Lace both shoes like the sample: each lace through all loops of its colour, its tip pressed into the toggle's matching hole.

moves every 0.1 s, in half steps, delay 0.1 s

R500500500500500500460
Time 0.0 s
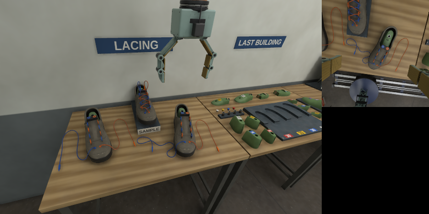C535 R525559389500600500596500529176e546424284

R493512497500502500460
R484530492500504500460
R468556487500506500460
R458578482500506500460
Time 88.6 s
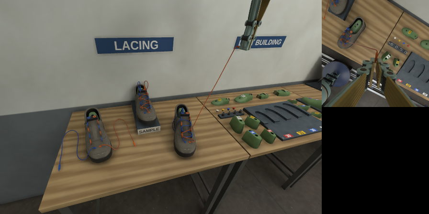C535 R587525410500600500579500561005e574429292

R491562487500526500500
R483594476500528500500
R477622469500532500500
R475638464503536499500
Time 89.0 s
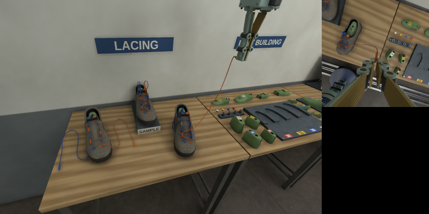C535 R585540406500600499590501543005e574429293

R474646461503538499500
R472646460502540501500
R472646460502540501500
R472646460500538500500
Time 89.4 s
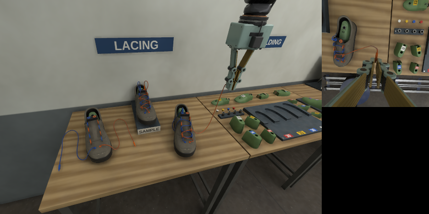C535 R580571398500600500599500516005e572430294

R474646461500538500500
R474646461500538500500
R474646461502538501500
R474640461502538501500
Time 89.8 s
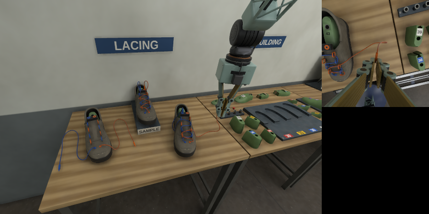C535 R574603390501600499599499487005e569437303

R475622459502532501500
R477600456501524503500
R477572451501516503500
R477554449500510500500
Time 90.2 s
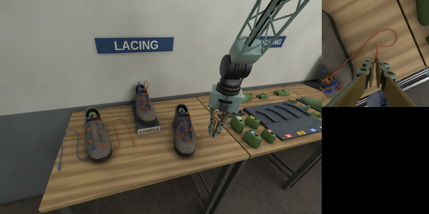C535 R569628381500600500594500466005e567446312

R476540444
R476534444
R479526450
R484520459499500502510
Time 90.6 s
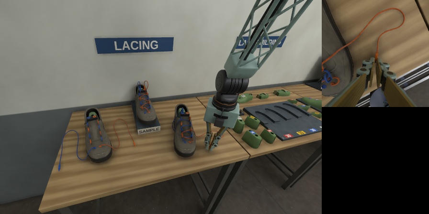C535 R564637369501600501593500463005e564448314

R491512476497500501508
R497504492497500501500
hold
R502496501499500502518
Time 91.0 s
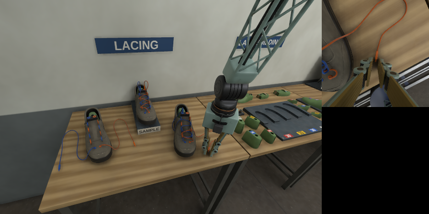C535 R562639365500600500593500463016e562448314

R503488508
R506480516
R512484530
R519492544
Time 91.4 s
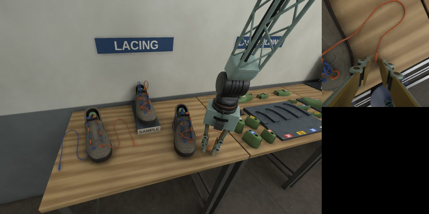C535 R563636367500600500593500463034e563447313

R519498544
R513498533
R508498517
R502500505
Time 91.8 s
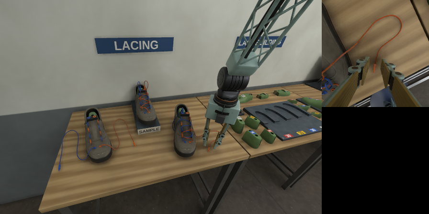C535 R567635375499600499593500463034e566449315

hold
hold
R501510503500500500487
R502518505
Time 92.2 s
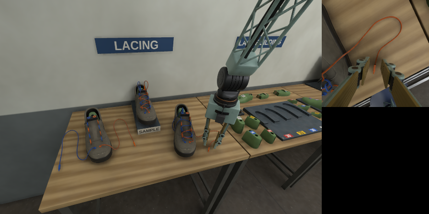C535 R567635376500600500593500463034e566449315

R502522505
R499516502501502498471
hold
R499502502500500500500
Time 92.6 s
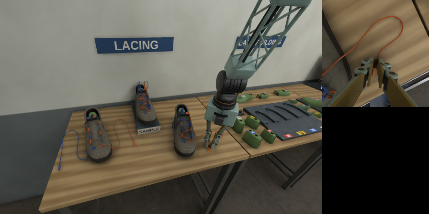C535 R567639376500600500593500462007e566452318

hold
R500498500
R500480500503504499500
R497456501503510499500
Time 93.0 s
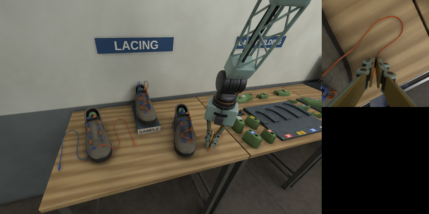C535 R567638377500600500592500461005e566451317

R491434500506526496500
R486428502512542494500
R484434501512548493500
R487444505511548492500
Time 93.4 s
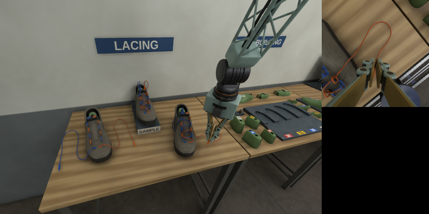C535 R565625377503600507582501442005e563443309

R487454505508546493500
R485456504509544491500
R483458503509542491500
R482460505508544488500
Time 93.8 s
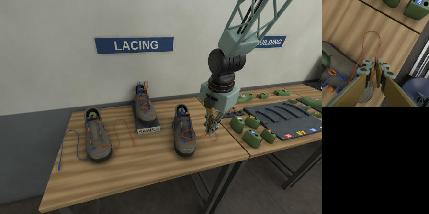C535 R561614378513599512555503416005e556434300

R482458505506546487500
R480458504507550486500
R476458504505554485500
R471456506504558482500
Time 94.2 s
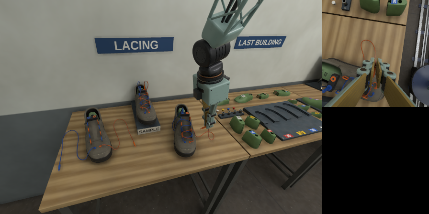C535 R558606378524597510527504404005e550433297

R463462509500562480500
R453476511500560480500
R448500515499550484500
R448524515499532488500
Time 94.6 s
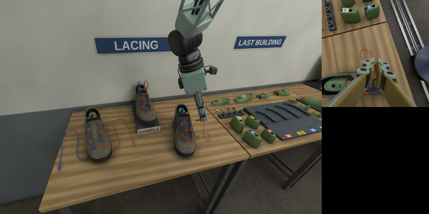C535 R548599381539592497480505402005e536439302

R455536516499520493500
R461534512499512497500
R474524508500506500500
hold
